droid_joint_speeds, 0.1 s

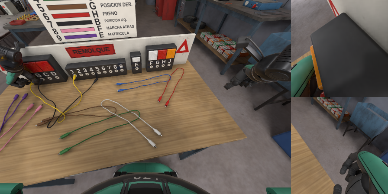R joints 91 92 -86 135 -129 79 -78, 439 -352 140, 20 17 -97, 64 -77 0, 13, tips 17 27 106, 17 67 107, 6 43 74, -10 40 66, -21 39 60. L joints 96 60 -110 49 -107 69 -80, 547 636 33, 16 -11 -98, 16 -98 14, 0, tips 17 -35 106, 19 -56 108, 7 -45 63, -10 -43 56, -22 -42 50. Torso joints 258. Base. Head 0 46. Camera 126 0 454, 62 0 -79, 0 -100 0

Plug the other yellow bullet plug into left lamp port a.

[0.00, -0.02, 0.00, -0.01, 0.00, 0.00, 0.00, 0.87, 0.000, 0.000, 0.000, 0.000, 0.000, 0.000, 0.000, 0.000, 0.000, 0.000, 0.000, 0.000, 0.000, 0.000, 0.000, -0.05, -0.13, 0.02, -0.22, 0.06, -0.02, -0.09, 0.99, 0.000, 0.000, 0.000, 0.000, 0.000, 0.000, 0.000, 0.000, 0.000, 0.000, 0.000, 0.000, 0.000, 0.000, 0.000, 0.000, 0.000, 0.000, 0.00, 0.00, 0.00]
